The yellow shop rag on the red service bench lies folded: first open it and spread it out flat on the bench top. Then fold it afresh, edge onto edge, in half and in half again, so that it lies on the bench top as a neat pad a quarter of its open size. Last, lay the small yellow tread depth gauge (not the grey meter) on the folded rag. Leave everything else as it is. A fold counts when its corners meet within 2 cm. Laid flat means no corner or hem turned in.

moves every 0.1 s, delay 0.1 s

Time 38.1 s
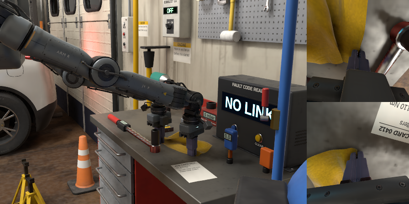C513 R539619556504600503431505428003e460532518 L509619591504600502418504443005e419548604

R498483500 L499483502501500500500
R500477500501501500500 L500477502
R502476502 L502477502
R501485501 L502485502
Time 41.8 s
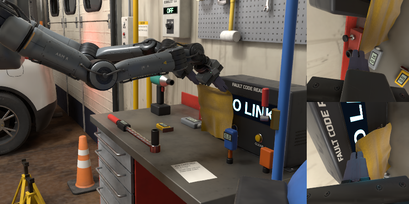C513 R573559579564569533438572468002e458535519 L552559621564570532438572469002e429529625

hold
hold
hold
R492516496499500502500 L492516496499500502500
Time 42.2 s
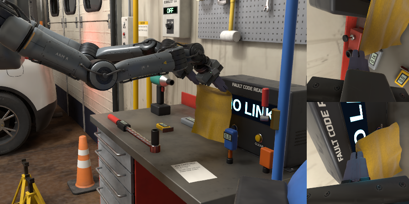C513 R573559579564569533438572468002e458535519 L552559621564570532438572469002e429529625

R483532491497500505500 L482532491498500505500
R469537483496500508500 L468537484496500508500
R461532480495500510500 L461532480494500510500
R461535480494500512500 L461535481494500512500
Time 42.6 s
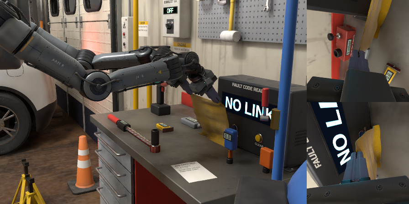C513 R563571574558576529432565465002e454543516 L542571615558576529432564465002e425537625

R465541482494500513500 L465541482494500513500
R468544483494500513500 L468544483494500513500
R468545484493500512500 L469545483494500512500
R468545484493500512500 L468545484494499512500
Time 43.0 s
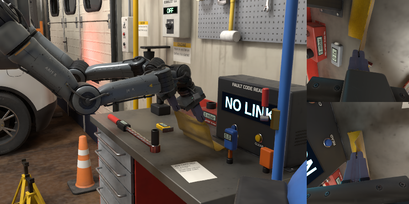C513 R547590566542588522421547460002e446553513 L526589607542588521421547460002e418548621

R468544484493500513500 L468543484493499513500
R471537485493500513500 L471537485493500513500
R484519491496500508500 L484520491496501508500
R496505498499500503500 L496505498499500503500
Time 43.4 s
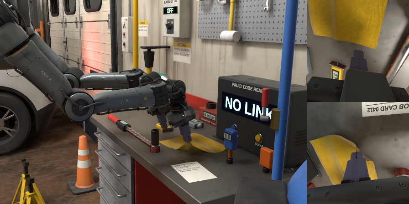C513 R534607559525596512414528456002e441558511 L513607601525596512414528456000e412554614

R501499501
hold
hold
R500510492497499506500 L499500494496498506540
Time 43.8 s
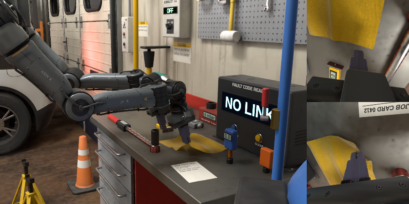C513 R534607559524596512414527456002e441558511 L513607601523596512414527456000e413555613

R500520484494497512500 L499500487493497513540
R502522480492496513500 L501500483492497515540
R501520482493497512500 L499500484492497514540
R499513489496499508500 L497500490495498509540
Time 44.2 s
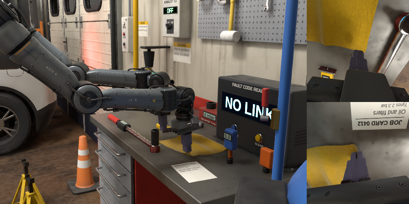C513 R534615552508600504413509451002e447552512 L512607595505600503413506451006e420547607

R499504497498499503533 L499500496498500503535
hold
hold
hold
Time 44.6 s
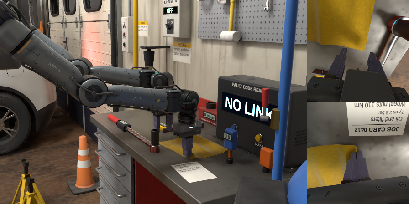C513 R534617551503600502414503450002e452547513 L512607594500600500413500450049e424542605

hold
hold
R500499500500500500514
R500494500
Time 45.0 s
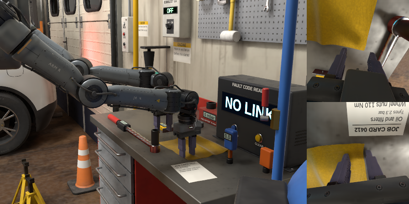C513 R534617551503600501414503450041e452547513 L512607594500600500413500450049e424542605

R500487500
R502478503
R503474505
R503482504
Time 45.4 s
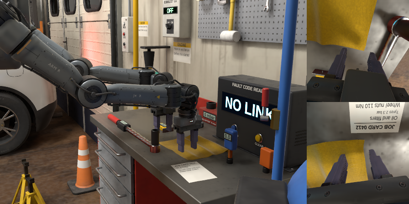C513 R534612551503600502414503450049e451548513 L512607594500600500413500450049e424542605

hold
L499500500
hold
hold
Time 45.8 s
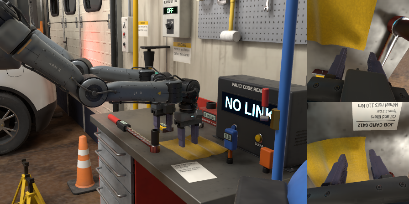C513 R535607552503600501414503450049e452547514 L512607594500600500413500450049e424542605

hold
hold
R500510495500506500500 L501510494501500499500
R500520491500510500500 L501520489502501498500
R499525492 L500525490
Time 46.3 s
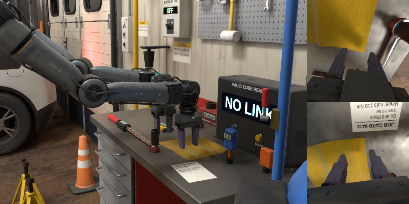C513 R535610551503600501411503455049e452547513 L512610592501600501413501450049e424542605

R500523496500502500500 L500524495
R501516499 L501516499500500499500
R500509500 L500509500
R499506500 L500505500
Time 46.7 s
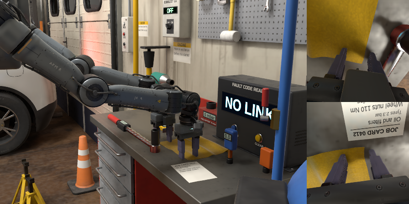C513 R535619549503600501409503458049e452547512 L512619590502600501413503451049e426539603

R500504500 L500503500
L500502500
R500502500
hold
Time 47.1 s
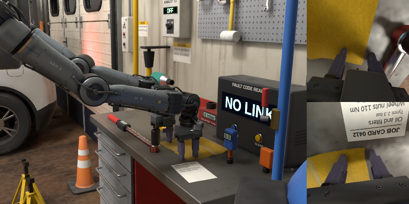C513 R535620549503600501409503458049e453546513 L512620590503600501413503451049e426539603

hold
R499502500500500500460 L499502500500500500460
R499502500500500500460 L499502500500500500460
R499502500500500500460 L499502500500500500460
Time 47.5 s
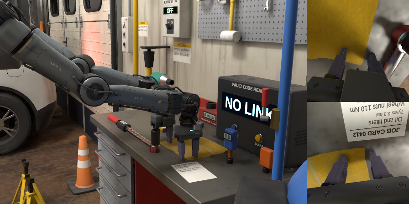C513 R535620549503600501409503458049e453546513 L512620590503600501413503451048e426539603

L499502500500500500460
L498502500500500501490
R499502500500500500461 L498502500500500501493
hold
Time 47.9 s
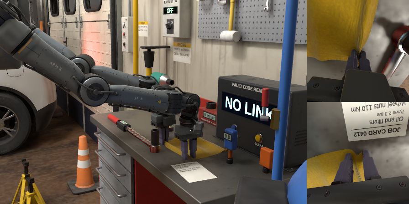C513 R535619550503600501409503458018e453546513 L513619590503600502413503451008e426539603

hold
L498502500500499500492
L498502501500499500495
hold
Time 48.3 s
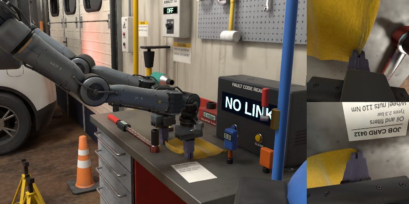C513 R535619550503600501409504458003e453546513 L513620590503600502413503451004e426539603

L498502500
hold
hold
hold
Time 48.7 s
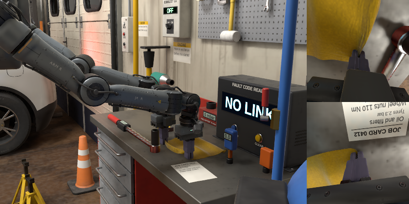C513 R535619550503600501409503458003e453546513 L513620590503600502413503451004e426539603

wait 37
R499492499500500500500 L499492501
R500481500501500499500 L500481501501500499500
R502475501 L502475502
R502476502500500499500 L502476502501500499500
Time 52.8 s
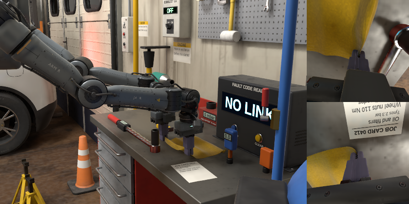C513 R535616549504600502409504458003e451548512 L512616590503600502413504451004e424541604

R502485501 L503485501
hold
hold
hold
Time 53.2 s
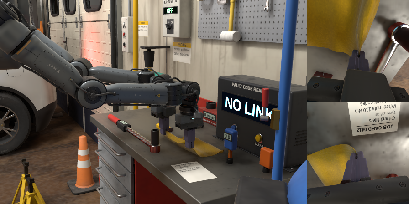C513 R536609550505600502409505458003e451548512 L513609591504600503413505451004e423543604

R501497502501500499500 L501496502500501499500
R504479510503499495500 L505480510502501495500
R508461519505498490500 L510463519505502491500
R511452523506498488500 L513455524507502489500
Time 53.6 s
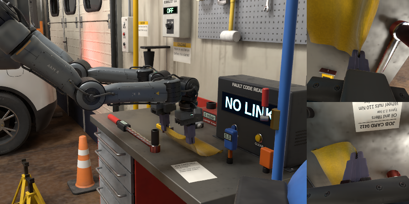C513 R537602553510599505410512458003e450549512 L515603593510599505413511452004e422544605

R513452523506499488500 L516454524507502488500
R517453523506499487500 L520455524507502487500
R522455523507499486500 L524457523507501486500
R529458522508499485500 L530460522507501485500
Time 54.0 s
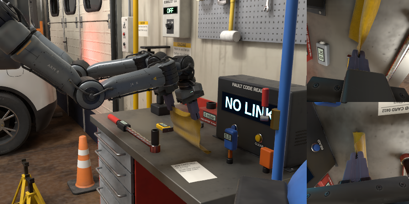C513 R544581563529594514415533458003e449549515 L523582604529594515416533457004e421546612

R535463520508500484500 L535465521508500484500
R539470519509500484500e511486503 L539473521509500484500
R540478520509500484500 L540480520508500484500
R541488522508500483500 L541488521508500484500
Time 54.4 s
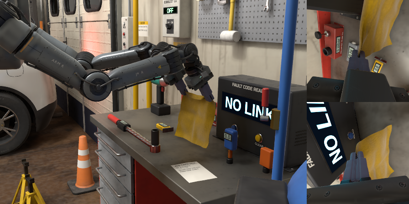C513 R560566572550583526426556463003e454543516 L539568613551582526427557463004e425538621

R539494519508500484500 L539495520508500485500
R524498511505500490500 L524498513505500490500
R508500504502500496500 L507500504
R500502500
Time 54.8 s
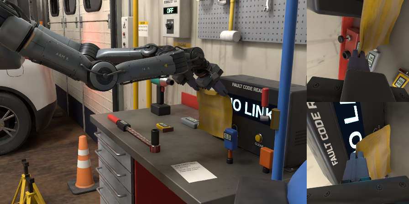C513 R573563579564570532438572469003e459536517 L552565620564570533438572469004e429529625

hold
hold
hold
L500500500
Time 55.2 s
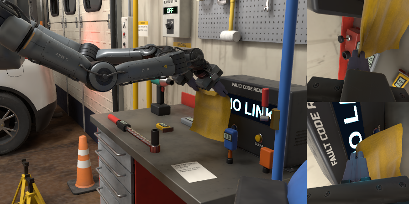C513 R573563579564569533438572469003e458536517 L552566620564569533438572469004e429530625

hold
hold
hold
hold
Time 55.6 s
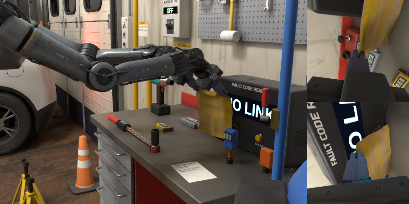C513 R573564579564569533438572469003e459536517 L552566620564569533438572469004e429530625

hold
hold
hold
hold
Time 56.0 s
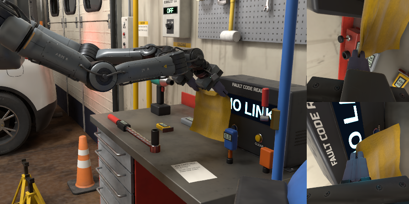C513 R573564579564569533438572469003e458536517 L552566620564569533438572469004e429530625

hold
hold
hold
hold
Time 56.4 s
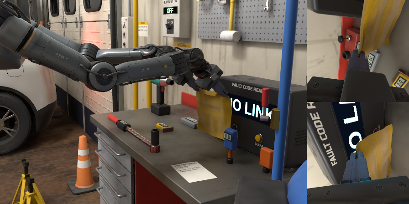C513 R573564579564569533438572469003e458536517 L552566620564569533438572469004e429530625

hold
hold
hold
hold
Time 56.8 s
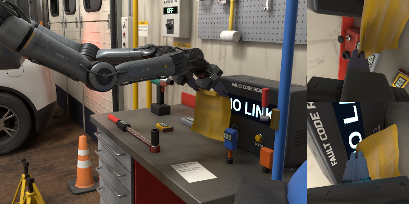C513 R573564579564569533438572469003e458536517 L552566620564569533438572469004e429530625

R505502503500500499500 L505502503500500499500
R508504504 L508504504
R495507498499500503500 L495506497499500503500
R478512489496500508500 L479512488496500508500
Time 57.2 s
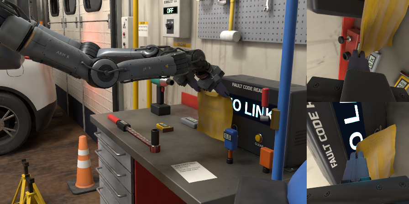C513 R574565580564569533438572469003e460534518 L553567621564569533438572468004e430528624

R469526484494500511500 L469525486494500512500
R468535484493500513500 L469533485493500513500
R468542483493500515500 L469539484493500515500
R466547482492500516500 L467545483492500516500
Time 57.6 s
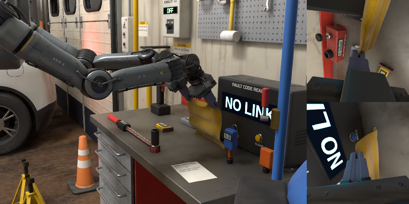C513 R563575574553580527428560464003e455542516 L542576615553581527428559463004e426536623

R464551481490500518500 L466548482491500518500
R464551482490500520500 L466548483490500519500
R465545482491500518500 L466542481491500518500
R463540481492500515500 L464537481492500516500
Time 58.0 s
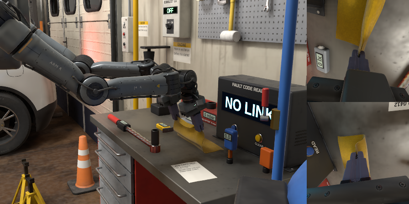C513 R545599565526596513414529457003e452546515 L525599607526596513415529457004e424541616

R460538480493500515500 L462535480493500514500
R463533481493500514500 L464532482493500513500
R478519489495500508500 L479518489496500508500
R494506497 L494505497
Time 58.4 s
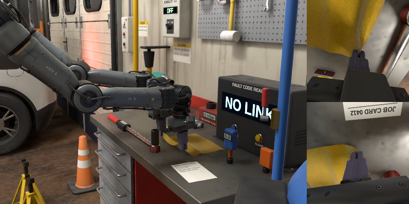C513 R529615557506600503411507455003e447552514 L510614599505600503411506455004e420546610

hold
hold
hold
R503500502500500500540 L504500502500500500540
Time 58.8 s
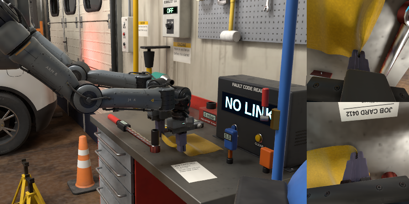C513 R529615556505600502411506455003e447552513 L509614598505600503411506455004e420547610

R506499503500500500540 L507499504500500500540
R506492503500500500540 L506493503500500500540
R500486500500500500540 L500487499499500500540
R488480494500500501529 L489481493499500500540
